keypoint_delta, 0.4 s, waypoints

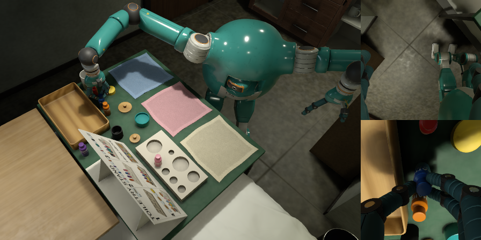R -325 973 822, 0 100 0, 74 0 67, 11, tips 0 -13 145, 12 15 147, -12 15 146. L 614 835 645, 0 100 0, -99 0 13, 126, tips 0 75 145, 12 -74 147, -12 -74 147. Base. Camera 1057, 4 81 58, 100 -5 0

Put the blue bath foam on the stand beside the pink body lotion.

R501457501508501507492501492t500511495i500491497m500491497 L500500500 B500500500
